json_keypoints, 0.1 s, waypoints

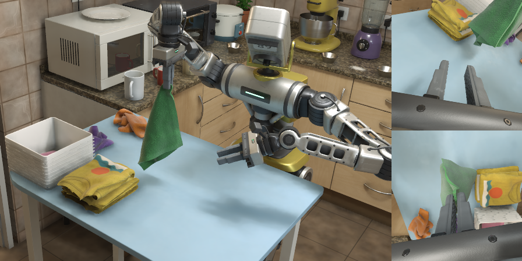R 446 -110 347, 0 0 -100, 98 20 0, 4. L 406 76 155, 49 -77 -41, -79 -59 16, 26. Base. Camera 1507 774 906, -72 -52 -46, -61 79 6
{"right": {"points": [445.9, -110.3, 466.5, 433.8, -112.5, 346.6, 457.6, -107.6, 346.5]}, "left": {"points": [347.0, 167.6, 204.5, 387.6, 62.0, 158.4, 423.8, 89.0, 151.2]}, "base": [0.0, 0.0, 0.000]}

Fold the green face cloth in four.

{"right": {"points": [446.0, -107.7, 467.6, 436.7, -111.7, 347.6, 454.8, -103.2, 347.6]}, "left": {"points": [347.0, 167.8, 195.0, 383.7, 58.6, 154.1, 421.9, 83.1, 148.6]}, "base": [-0.1, -0.1, 0.000]}
